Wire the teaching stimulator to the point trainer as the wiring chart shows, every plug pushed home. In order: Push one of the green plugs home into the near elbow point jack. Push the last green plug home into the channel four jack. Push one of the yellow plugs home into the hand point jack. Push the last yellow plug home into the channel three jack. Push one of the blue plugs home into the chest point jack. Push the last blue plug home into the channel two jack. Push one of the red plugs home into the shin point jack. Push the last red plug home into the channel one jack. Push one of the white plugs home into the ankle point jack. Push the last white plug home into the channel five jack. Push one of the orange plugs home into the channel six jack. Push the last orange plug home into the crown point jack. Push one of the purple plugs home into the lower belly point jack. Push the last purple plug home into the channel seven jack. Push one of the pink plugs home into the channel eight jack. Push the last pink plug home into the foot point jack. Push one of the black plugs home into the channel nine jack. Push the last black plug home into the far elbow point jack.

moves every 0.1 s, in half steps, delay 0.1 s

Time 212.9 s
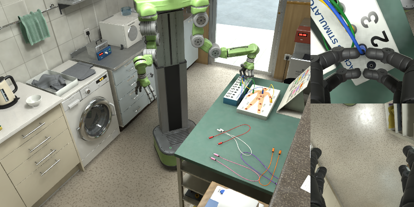C535 R464759650503600504569501428126t518426647i518574647m482574647r482426647e475719721 L666804752481598490456500590012t519515630i518486630m482487630r482513629e601739761

L496474502t500512501i500487501m500487501r500513501
L498476502t500515501i500484501m500484501r500516501
L500480502t500512502i500487502m500486502r500514502
Li500492502r500508502
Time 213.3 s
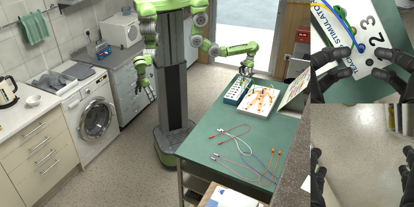C535 R463760650503600504569500428126t518426647i518574647m482574647r482426647e475718721 L666798752481598490456501590042t519529632i518471632m482472631r482528631e601737761

L500496502t500503502i500495503m500495503r500505503
L498492502t500505507i500492510m500492510r500508510
L498488502t500512513i500488513m500487513r500513513
L498486500t500513511i500489510m500488510r500512510
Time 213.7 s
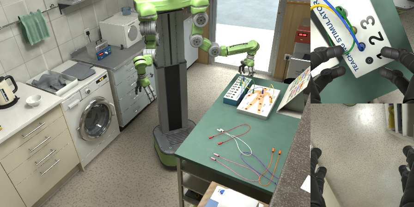C535 R464760650503600504569500428126t518426647i518574647m482574647r482426647e475718721 L666796752481598490456500590065t519539640i518458642m482459642r482541641e601736761

L498486500m500493505r500507505
L498486502
L500486502t500501500m500500501
L498488502
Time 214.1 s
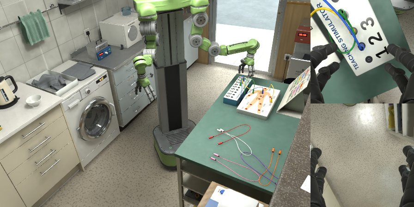C535 R464760650503600504569500428126t518426647i518574647m482574647r482426647e475718721 L666794752481598490456501590080t519548646i518452646m482451646r482548646e601735761

L498488502
L498486502
L500482502498506500500
L502476502496518500500
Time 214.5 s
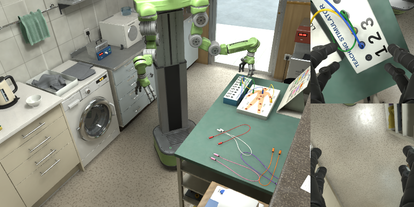C535 R464760650503600504569500428126t518426647i518574647m482574647r482426647e475719721 L666791752481598490457501590080t519548646i518452646m482452647r482548646e601734761

L506476506492528500500
L507482512490532501500
L509486518490532501500
L511490527490530500500
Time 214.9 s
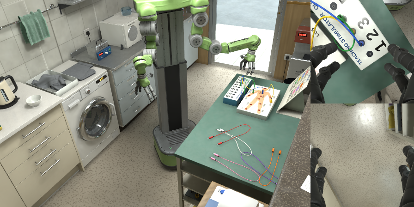C535 R464760650503600504569500428126t518426647i518574647m482574647r482426647e475719721 L667787754478597489477506597080t519548646i518452646m482452647r482548646e605731762

L510492539490530500500e519486513
L513492551490530500500e525476517
L517494561490526500500
L519498569492520498500
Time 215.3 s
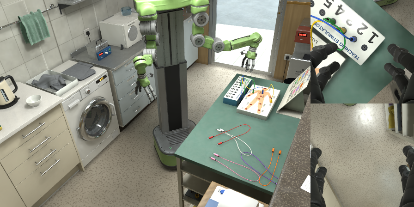C535 R464759650503600504570500428126t518426647i518574647m482574647r482426647e475718721 L671785763475596486499514599080t519548646i518452646m482452647r482548646e610728766

L517498559496512498500
L508496530
hold
L496498500
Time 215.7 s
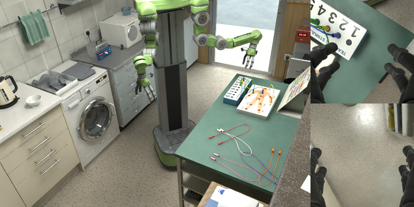C535 R464759650503600503569500428126t518426647i518574647m482574647r482426647e475718721 L674785773475595485507518598080t519548646i518452646m482452647r482548646e614727769

hold
hold
L494494492496516498500t500498500i500503500m500502500r500497500
L493490484492532498500t500492495i500508494m500508495r500492495
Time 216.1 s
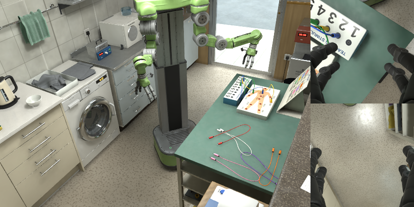C535 R464760650503600504569500428126t518426647i518574647m482574647r482426647e475718721 L673785772475596485508517598080t519548646i518452646m482452647r482548646e613727768

L487490475490538498500t500488490i500513488m500512489r500488489
L482490467490538498500t500489488i500513485m500513485r500487485
L478490459490536498500t500489489i500511490m500511489r500488489
L474490455490536498500t500492493i500510495m500510494r500489494
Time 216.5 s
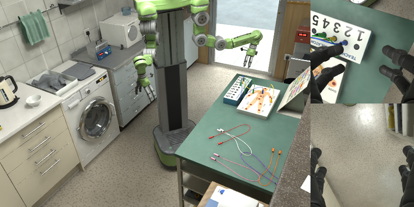C535 R464759650503600503569500428126t518426647i518574647m482574647r482426647e475718721 L671783766473595486536524590051t519535635i518468633m482467634r482533634e611727765

L471490448488538497500i500510499m500510498r500490498
L469490442488536497500t500497499i500505500m500506499r500495500
L465490436488536499500t500496500i500505500m500506500r500495500
L461490432488536499500t500494500i500504500m500505500r500495500
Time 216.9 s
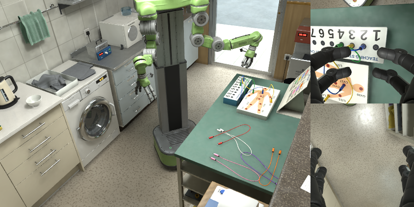C535 R464760650503600504569501428126t518426647i518574647m482574647r482426647e475718721 L664781754471595486560529575035t519528631i518477631m482476631r482524631e605726761

L460490428488536499500t500493500
L458490424488536499500t500496500
L456490420488536497500t500497500
L454490418486536497500t500500499i500504499m500503499r500497499
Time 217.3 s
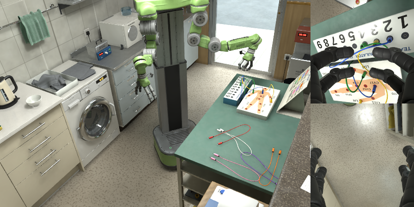C535 R464760650503600504569501428126t518426647i518574647m482574647r482426647e475718721 L654778734469594487581534549024t519521631i518480631m482481631r482519631e598726757

L452490416486536499500t500497498i500508497m500508497r500493497
L452490416486534499500t500499500i500501500m500501500r500499500
L452490414486534499500i500497501m500497501r500503501
L448490411486536499500
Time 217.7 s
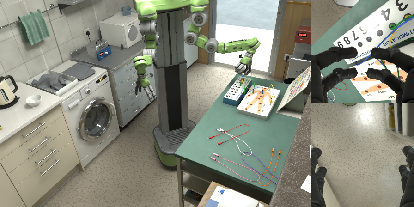C535 R464760650503600504569501428126t518426647i518574647m482574647r482426647e475718721 L643776715466593488591536522019t519519630i518484630m482484630r482516630e594726753

L448490411486536499500
L450492413486536499500i500499500m500499500
L450490413484534499500
L450490413484534499500
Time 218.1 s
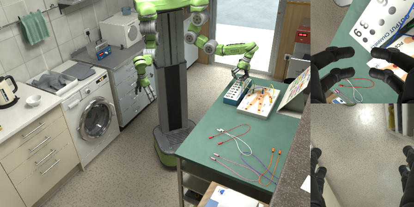C535 R463760650503600504569500428126t518426647i518574647m482574647r482426647e475718721 L633775698464593488593536496022t519519630i518481631m482481631r482519630e593727748

L452490416484534499500
L452490416484534499500
L454490420484534499500
L456492424484534497500
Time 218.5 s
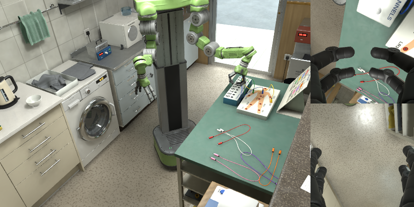C535 R463760650503600504569500428126t518426647i518574647m482574647r482426647e475718721 L621773677461591488587532464022t519519630i518481631m482481631r482519630e593728740

L458492426484534497500
L459492430484534499500
L461492436482534499500
L465492440482534499500
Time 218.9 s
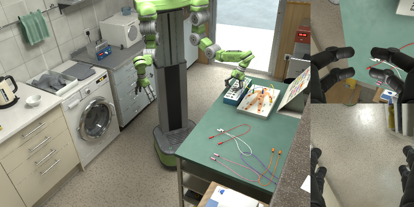C535 R463760650503600504569500428126t518426647i518574647m482574647r482426647e475718721 L613772663459591489576527441022t519519630i518481631m482481631r482519630e594729731

L469492446482534497500
L470492452482534497500
L474494459484534499500
L478494465484534499500
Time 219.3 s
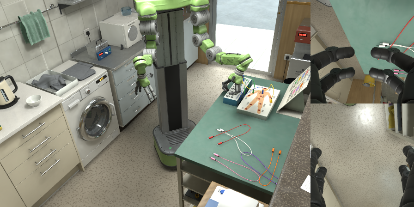C535 R463760650503600504569500428126t518426647i518574647m482574647r482426647e475718721 L605771651458590489558518420022t519519630i518481631m482481631r482519630e595728723

L481494473482534499500
L483496481482534499500
L489496489482534497500
L494496498482530497500
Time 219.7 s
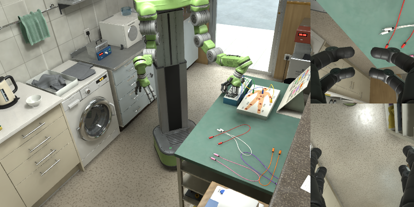C535 R463760650503600504569500428126t518426647i518574647m482574647r482426647e475718721 L601770645455589490531505405022t519519630i518481631m482481631r482519630e595728719

L496498502490518500500
hold
hold
hold
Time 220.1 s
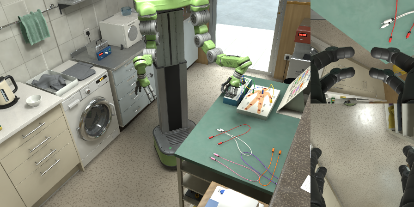C535 R463760650503600504569500428126t518426647i518574647m482574647r482426647e475718721 L601770645455588489523500403022t519519630i518481631m482481631r482519630e595729719

hold
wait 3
B502497500
B508490500
B517479500
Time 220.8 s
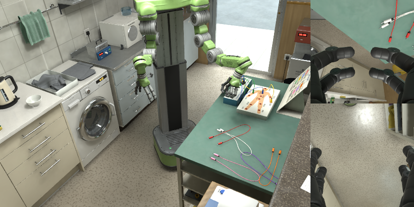C535 R463759649503600503569500428126t518426647i518574647m482574647r482426647e474718719 L600769644454588489523500403022t519519630i518481631m482481631r482519630e593729717

L494500496 B526469500
B532461500
B536456500
B537454500
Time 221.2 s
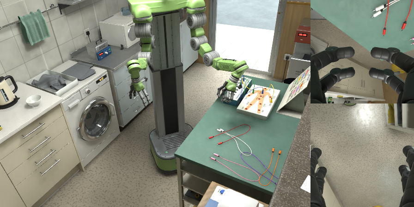C535 R450760631503600503569500428126t518426647i518574647m482574647r482426647e461718702 L587770626455588489523500403022t519519630i518481631m482481631r482519630e581729700

B536456500
B532461500
B527468500
B519477500
